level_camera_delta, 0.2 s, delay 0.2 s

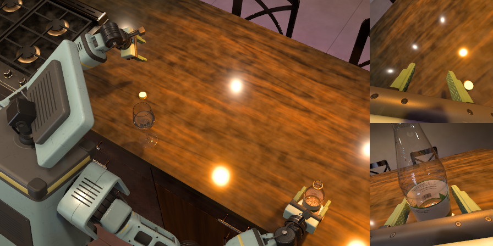R 345 1598 779, 59 16 79, 81 0 -59, 81. L -258 1512 1399, 42 83 37, 5 39 -92, 66. Camera 2600, -5 82 57, 100 6 0

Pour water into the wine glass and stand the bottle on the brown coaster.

R495500493500500501519
